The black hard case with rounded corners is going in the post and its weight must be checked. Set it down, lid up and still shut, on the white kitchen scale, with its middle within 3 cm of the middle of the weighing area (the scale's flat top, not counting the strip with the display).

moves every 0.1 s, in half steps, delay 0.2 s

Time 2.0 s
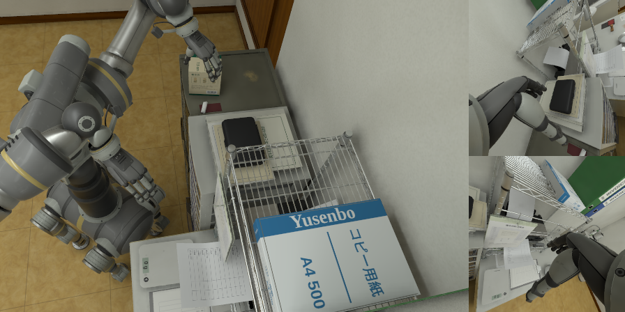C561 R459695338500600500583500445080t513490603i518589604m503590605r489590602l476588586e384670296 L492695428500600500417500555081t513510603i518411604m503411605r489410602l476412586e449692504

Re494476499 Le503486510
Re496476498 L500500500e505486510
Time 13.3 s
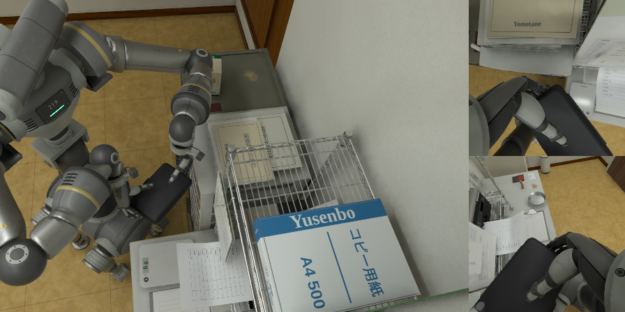C561 R455758347564574521468550420080t513489603i517587605m503589605r489589603l476588586e405699289 L478756368466573441463431437081t513511603i517413605m503411605r489410602l476412586e490721456

R502604476502492498500 L483608467496494502500i499512503e482552475
R506606477502490498500r501500500 L487608471496492502500e478552478
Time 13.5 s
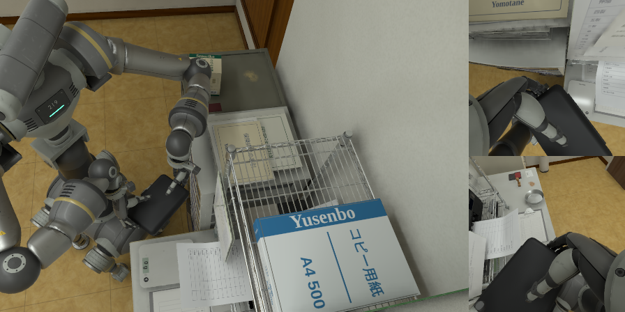C561 R452772342564574521468550420080t513489603i517587605m503589605r489589602l476588586e399708286 L476770362465573441463431437081t513511603i518413605m504411605r490410602l476412586e488729451

R510608479504488498500e476560502 L490608473496490502500i499512503m499506502e476552478
R514608479504486498500i500489502 L492608473496490502500r500501500e476550476
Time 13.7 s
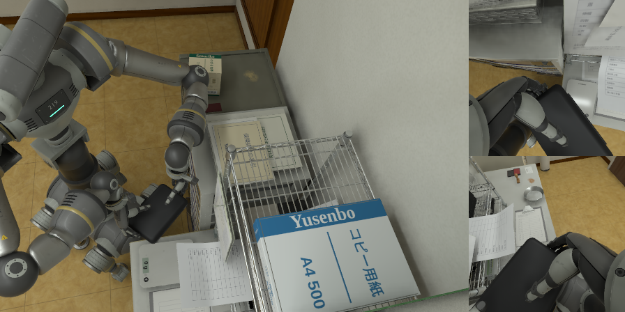C561 R452783338564574522470550419080t513489603i517587605m503589605r489589602l476588586e397714286 L475782360467573440465431436081t513511603i518413605m504411605r490410602l476412586e486734449

R516606479502486498500m501492501 L494606472496488502500e474548474
R520604478502484498500r499501500 L496606472496488502500e471548470
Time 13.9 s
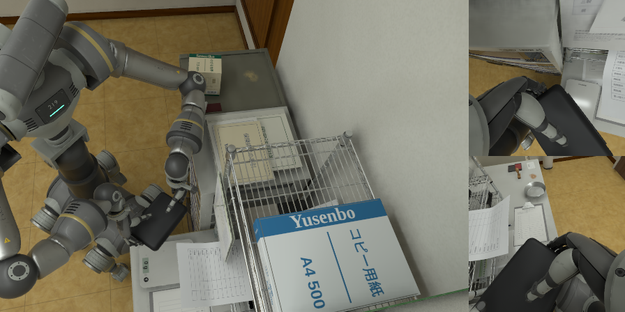C561 R453795335563574525473550418080t513489603i517587605m503589605r490589602l476588586e394720286 L475794358469573439467431435081t513511603i518413605m503411605r490410602l476412586e483739446

R522604478504484500500 L499606470496488502500i499511502e469548465
R524604476504484500500 L499604468496486500500e466546459
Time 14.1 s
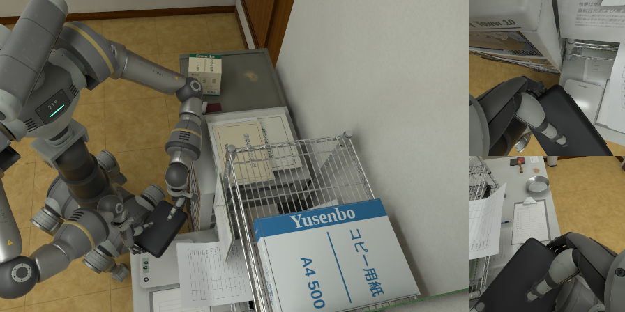C561 R454807332562574527477550417080t513489603i518587605m503589605r490589602l476588586e394725287 L475806355472573437470431434081t513511603i518413605m503411605r490410602l476412586e480744443

R524602474502482498500 L499602466496486500500e464544453
R524600474502482498500m500493501 L499600464496486502500r500500501e461542449
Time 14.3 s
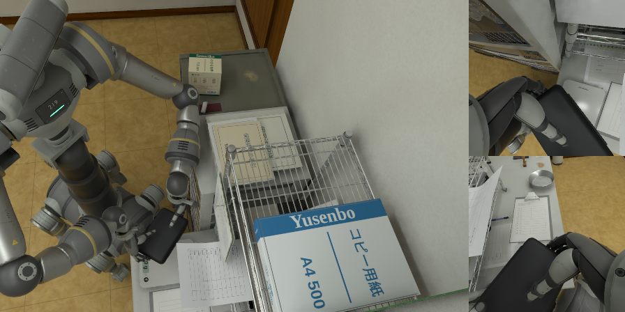C561 R456819328560574531481550416080t513489603i518586605m504589605r489590602l476588586e394730290 L476817353475573436474431432081t513511603i518414605m503411606r490411602l476412586e477749439

R495464510500506502500 L506502499500500500500i500510502m500504500r500499500
Rm500498501
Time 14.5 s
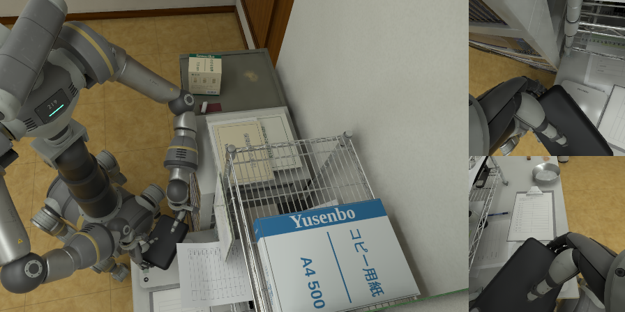C561 R458830325558574534486550415080t513489603i518584605m504586606r489590602l476588586e395735293 L476820352476573435474431432081t513511603i517416605m503413606r490411602l476412586e477749439

Ri500503500m500503500 Li500498500m500496499
Ri500511498m500506499 Li500490498m500495499
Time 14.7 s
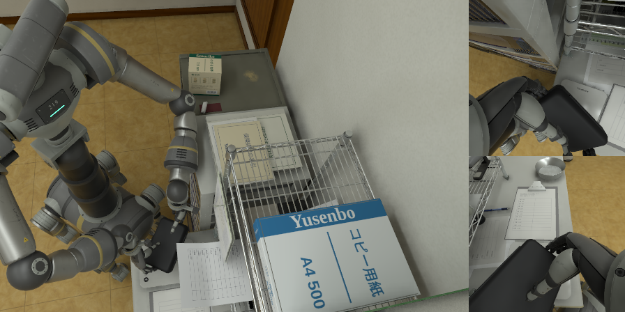C561 R457822327559574532483550415078t513489603i517577607m504583606r489590602l476588586e394730290 L477820352477573436474432432079t513511603i517423607m503416606r490410603l476412586e477749439

Ri500511498m500506499 Li500488497m500495499
Ri500507498
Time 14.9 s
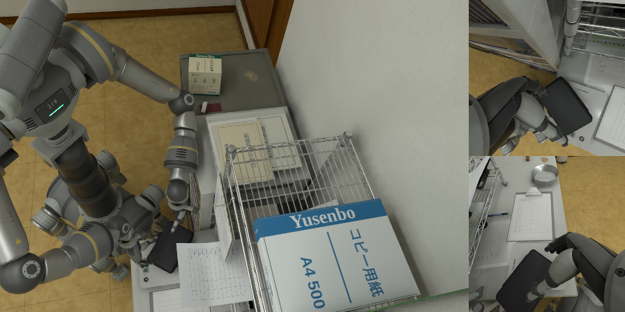C561 R457822327559575532482550415080t513489603i517580607m504585606r489590602l476588586e394730290 L477820352476573435474431432080t513511603i517421607m503414606r490410602l476412586e477749439

hold
R504506500502500500500 L498500496502500500500
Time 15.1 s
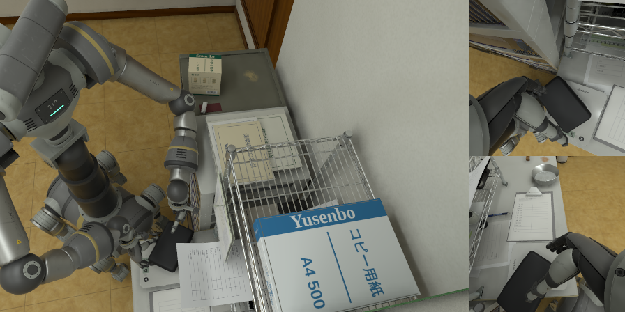C561 R457822327559574532482550415080t513489603i517587605m504589606r489590602l476588586e394730290 L477820352477573435474431432081t513511603i517413605m503411605r490410602l476412586e477749439

R508516497506498499500 L489500489506502497500
R512526497510496501500 L482498479510502497500
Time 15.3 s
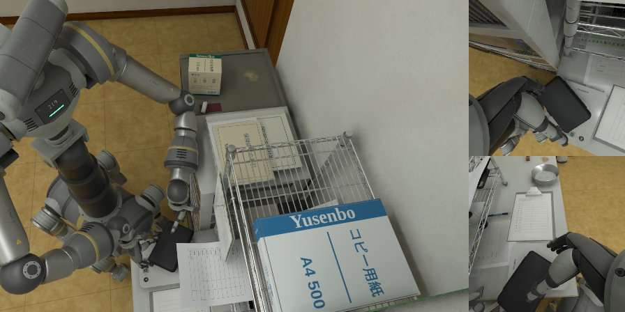C561 R457823327559574532482550415080t513489603i517589604m504589606r489590602l476588586e394731290 L477821352477573436474431432081t513511603i517411604m503410605r490410602l476412586e477749438

R514532495512494503500e511502507 L476496472512502497500
R516534495514492503500 L473496470512504495500
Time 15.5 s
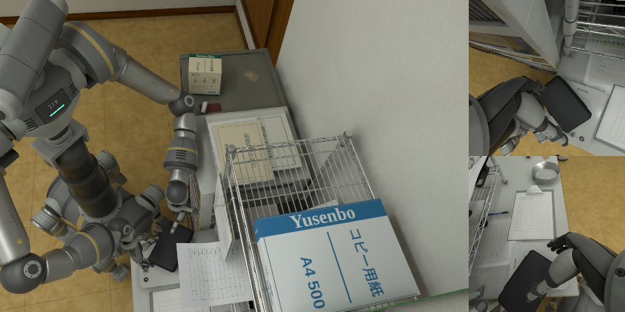C561 R458825327558573535483553417080t513489603i518589604m504589606r489590602l476588586e394732290 L475821350477575438473434430081t513511603i517411604m503410605r490410602l476412586e476750435

R518534494512492503500 L476496472514504495500
R514530495512494503500 L478496476512502497500
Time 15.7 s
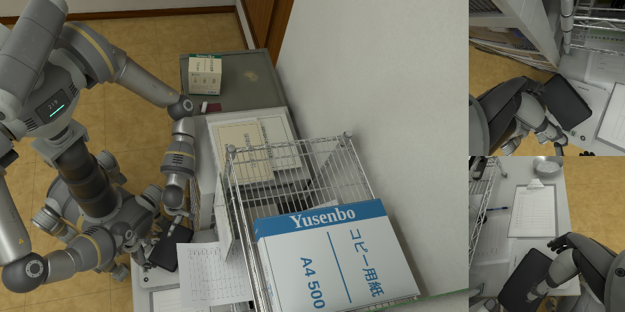C561 R460829327557572540485557419080t513489603i518589604m504589606r489590602l476588586e395732291 L472820347477578441471437428081t513511603i517411604m503410605r490410602l476412586e475750430

R510522495510496501500 L482498479510502497500
R506516497506496501500e501510506 L489498487
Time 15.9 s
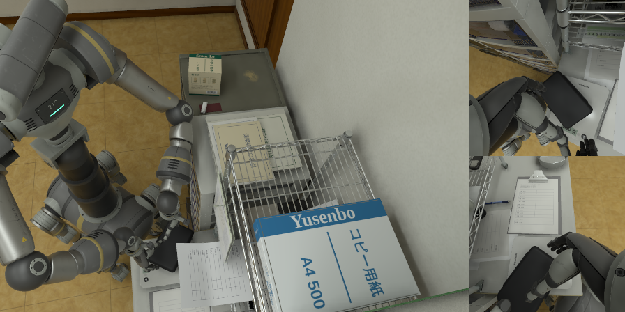C561 R462832326555571545486561422080t513489603i518589604m504589606r489590602l476588586e396733293 L470820344478581446469441425081t513511603i517411604m503410605r490410602l476412586e474750425

Re496508502
R500500502500500500500
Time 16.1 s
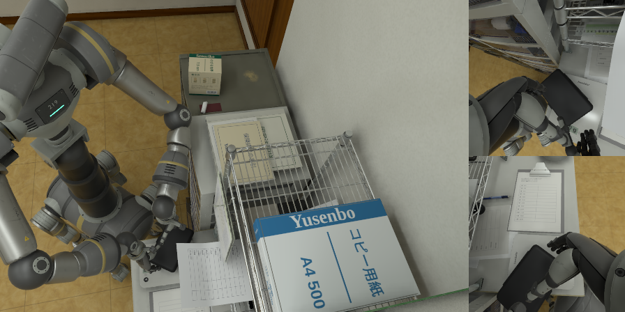C561 R462834326554569548487563424080t513489603i518589604m504589606r489590602l476588586e396734293 L468820342478583448468444423081t513511603i517411604m503410605r490410602l476412586e474750422

hold
R500500500
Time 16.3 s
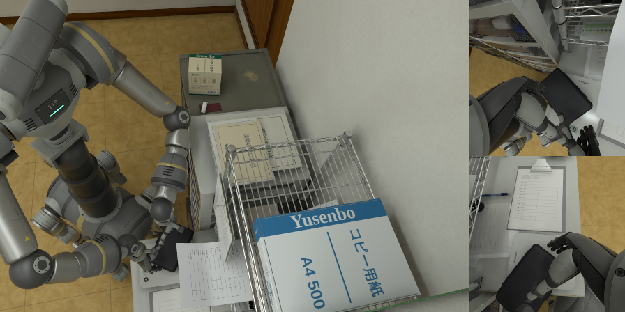C561 R462835326553569549487564424080t513489603i518589604m504589606r489590602l476588586e396734293 L468820342478583449468444423081t513511603i517411604m503410605r490410602l476412586e474750422

hold
L500502500e480524504
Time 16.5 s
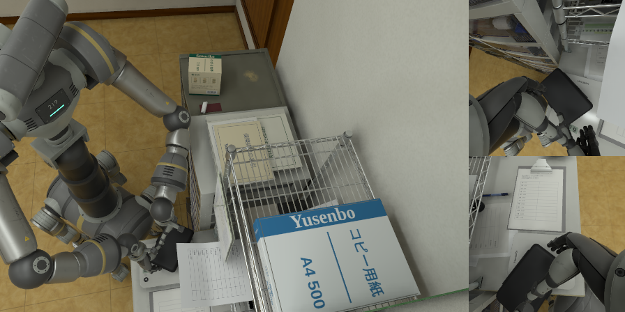C561 R462835326553569549487564424080t513489603i518589604m504589606r489590602l476588586e396735293 L468820342478583448468444423081t513511603i517411604m503410605r490410602l476412586e474750422

Le461544509
L498500500e455548508
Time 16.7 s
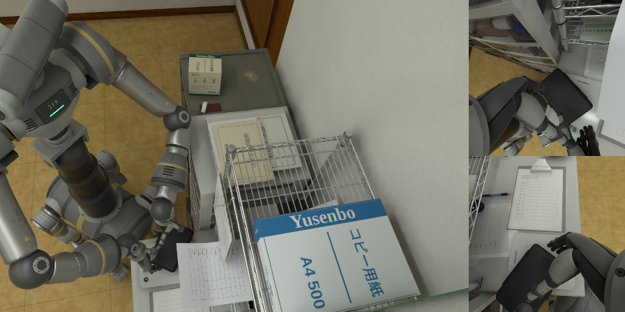C561 R462835326553569549487564424080t513489603i518589604m504589606r489590602l476588586e396735293 L468820342478583449468444423081t513511603i517411604m503410605r490410602l476412586e472752422

Le452546504
Le450542502
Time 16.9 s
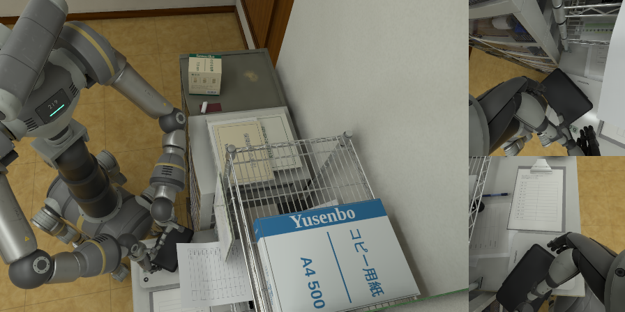C561 R462835326553569549487564424080t513489603i518589604m504589606r489590602l476588586e396735293 L468820342478583449468444423081t513511603i517411604m503410605r490410602l476412586e467758424

Le450538498
Le447536495
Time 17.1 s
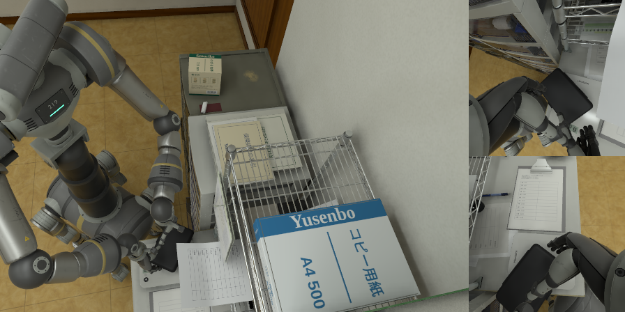C561 R462835326553569549487564424080t513489603i518589604m504589606r489590602l476588586e396735293 L468820342478583449468444423081t513511603i517411604m503410605r490410602l476412586e461762424

Le445534491
Le447530489
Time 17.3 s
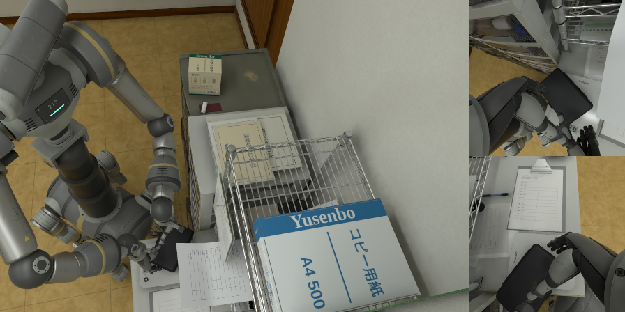C561 R462835326553569549487564424080t513489603i518589604m504589606r489590602l476588586e396735293 L468820342478583449468444423081t513511603i517411604m503410605r490410602l476412586e456766424

Le463518491
hold
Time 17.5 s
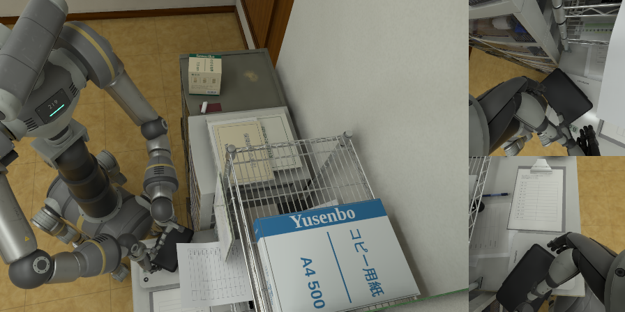C561 R462835326553569549487564424080t513489603i518589604m504589606r489590602l476588586e396735293 L468820342478583449468444423081t513511603i517411604m503410605r490410602l476412586e450770423

hold
hold
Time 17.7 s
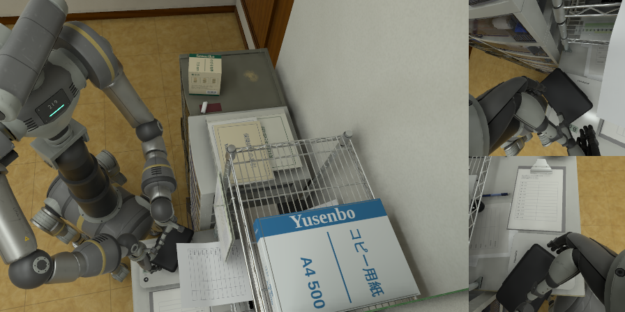C561 R462835326553569549487564424080t513489603i518589604m504589606r489590602l476588586e396734293 L468820342478583449468444423081t513511603i517411604m503410605r490410602l476412586e448770422

L505504508498500496500
R500502498 L510508519494498495500
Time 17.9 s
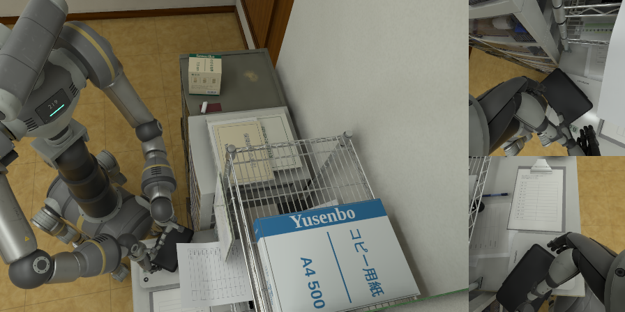C561 R462835326553569549487564424080t513489603i518589604m504589606r489590602l476588586e396735293 L468820342478583449468444423081t513511603i517411604m503410605r490410602l476412586e448770422

R502506498 L515512531487498491500
R502510498 L517518539481498488500
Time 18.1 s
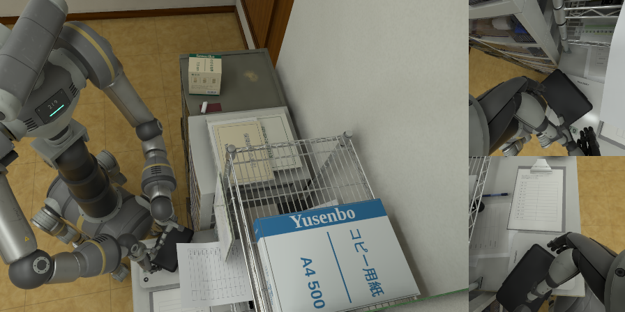C561 R462835326553569549487564424080t513489603i518589604m504589606r489590602l476588586e396735293 L469821344480582447468443424081t513511603i517411604m503410605r490410602l476412586e448771425

R500514496 L522528548479496486500
R500520496 L525540552477496484500
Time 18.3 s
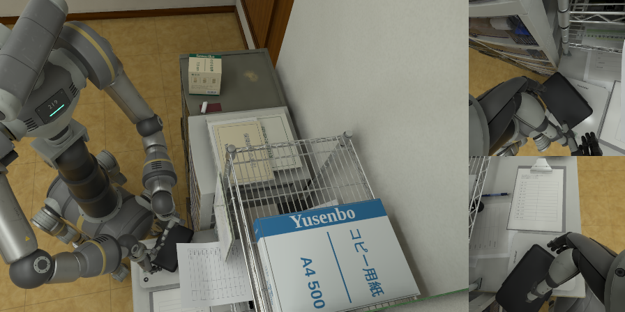C561 R463836326553569549487564424080t513489603i518589604m504589606r489590602l476588586e396735294 L471822348484579441465440428081t513511603i517411604m503410605r490410602l476412586e447773432

R500528498 L522556548479496486500
R502534500 L520570540483496489500e484504552
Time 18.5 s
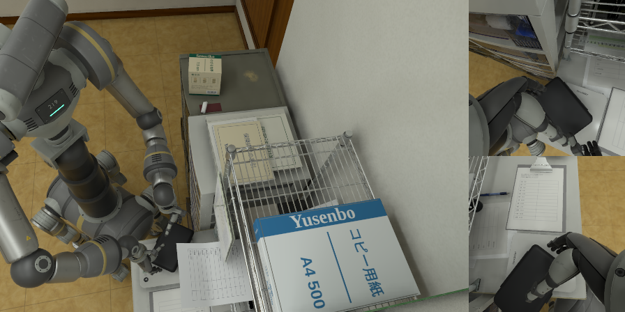C561 R463838325553569549487564424080t513489603i518589604m504589606r489590602l476588586e396736294 L473825352489576436464437432081t513511603i517411604m503410605r490410602l476412586e446773437

R502534500 L512570527489498493500
R502532500 L507562513496500496500
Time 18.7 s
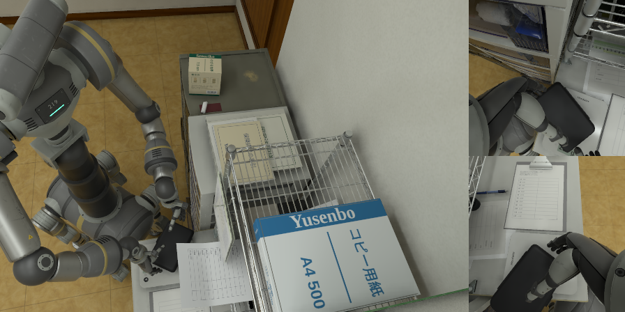C561 R463842325553569549487564424080t513489603i518589604m504589606r489590602l476588586e397739297 L476834358494570429461433437081t513511603i517411604m503410605r490410602l476412586e443774447

R500528500 L503554506
R500524502 L500546502
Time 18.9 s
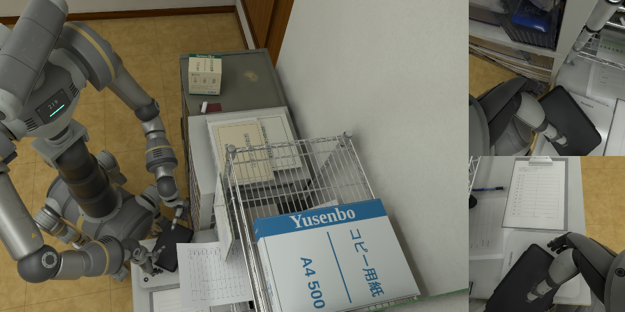C561 R463846325553569549487564424080t513489603i518589604m504589606r489590602l476588586e397742299 L477841360495569427460432438081t513511603i517411604m503410605r490410602l476412586e442775448

R502516502 L500534500
R500512502 L500524498
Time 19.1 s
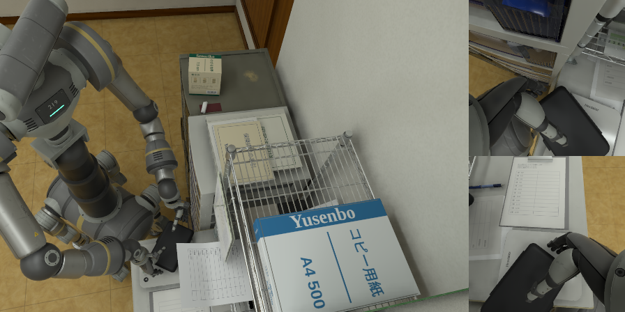C561 R463848325553569549488564424080t513489603i518589604m504589606r489590602l476588586e398744301 L477846360495569427460432438081t513511603i517411604m503410605r490410602l476412586e441775446

R503506508 L497512490
R507502515 L492504483
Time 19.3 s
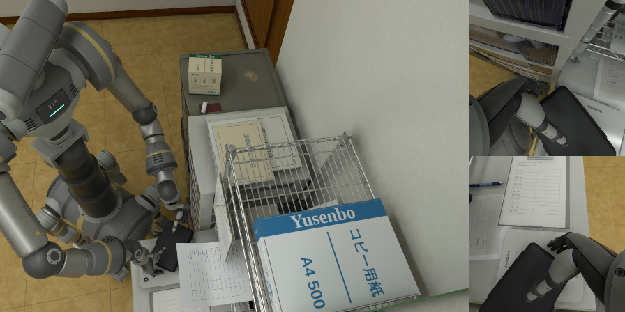C561 R463850326553569549487564424080t513489603i518589604m504589606r489590602l476588586e398745302 L477849360495569428460432438081t513511603i517411604m503410605r490410602l476412586e440776445

R508500517 L492500483
R505500516 L495498486
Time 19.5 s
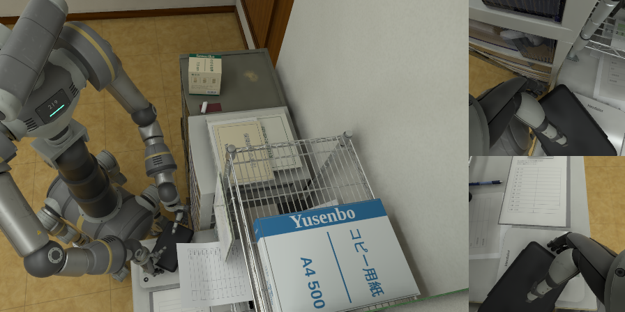C561 R464850327553569549488564424080t513489603i518589604m504589606r489590602l476588586e398745303 L476850358495569428460432438081t513511603i517411604m503410605r490410602l476412586e440776443

R503494512 L497494490
R503488508e506490495 L497488492i501501501
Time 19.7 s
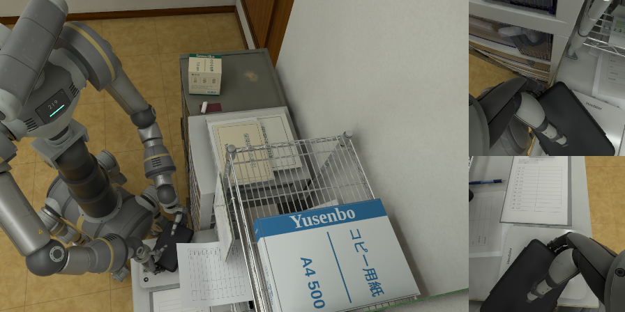C561 R464850328553570548487563423080t513489603i518590604m504592605r489591602l476588586e399745303 L476850357495569428460433438081t513511603i517410604m503408604r490409602l476412586e439776442

R504484502i500498501m499496501r500498500e507488493 L499484488m501504501
R505484494m499495501 L501482484i501503501m501505502r500502501
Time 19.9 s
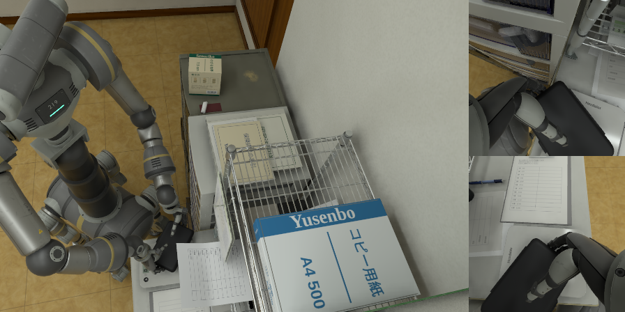C561 R464849329553570548487563423080t513489603i518591604m504593605r489592602l476588586e399745303 L476849357495569428460433438081t513511603i517409603m503407604r490408602l476412586e439776442

R506488479502498500500m499494501r501497501 L501486470498498500500i500504501r500503501e508498479
R509492465502496500500i500497501 L502490456i500504501m500506502e509496463
